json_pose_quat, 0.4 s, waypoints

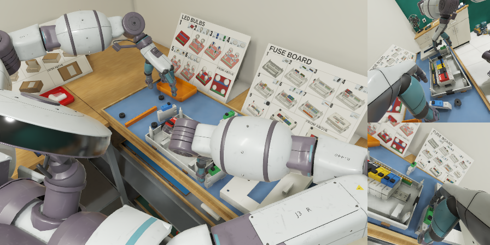R 556 -156 73, 0 -1 -100, 90 -44 0, 63, tips 22 1 153, 21 115 155, 9 54 93. L 764 154 170, 0 0 -100, 7 100 0, 60, tips 21 -3 153, 21 -112 155, 9 -55 93. Camera -44 -398 824, 66 38 -65, 46 -89 -6
{"right": {"position": [0.556, -0.156, 0.073], "rotation": [0.002, 0.850, 0.527, -0.002], "gripper": 0.063, "thumb": [0.022, 0.001, 0.153], "index": [0.021, 0.115, 0.155], "middle": [0.009, 0.054, 0.093]}, "left": {"position": [0.764, 0.154, 0.170], "rotation": [0.000, 0.036, 0.999, -0.001], "gripper": 0.060, "thumb": [0.021, -0.003, 0.153], "index": [0.021, -0.112, 0.155], "middle": [0.009, -0.055, 0.093]}}

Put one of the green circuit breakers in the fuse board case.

{"right": {"position": [0.556, -0.156, 0.065], "rotation": [0.002, 0.852, 0.524, -0.002], "gripper": 0.038, "thumb": [0.022, 0.013, 0.153], "index": [0.021, 0.104, 0.155], "middle": [0.009, 0.055, 0.092]}, "left": {"middle": [0.009, -0.054, 0.092]}}
